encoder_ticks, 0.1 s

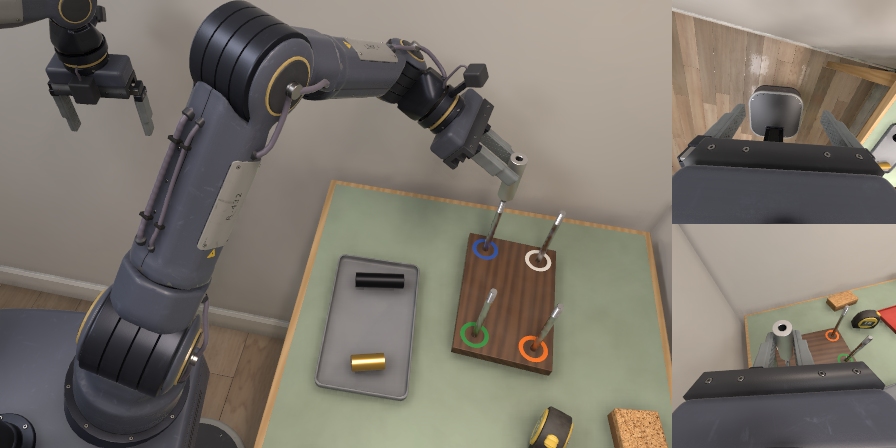R joints 11 28 -29 85 -73 64 113, 371 -665 219, -30 -81 -50, -94 34 0, 24. L joints -39 39 -3 82 -15 71 43, 444 -39 193, 0 0 -100, 0 -100 0, 110. Torso joints 473. Camera -229 -437 827, 62 3 -79, 7 -100 2
2175,2364,1721,3012,1215,2776,3334,24,1601,2496,2014,2982,1879,2861,2538,110,473

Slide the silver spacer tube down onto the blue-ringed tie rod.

2177,2370,1719,3017,1212,2770,3344,0,1601,2496,2014,2982,1879,2861,2538,110,473
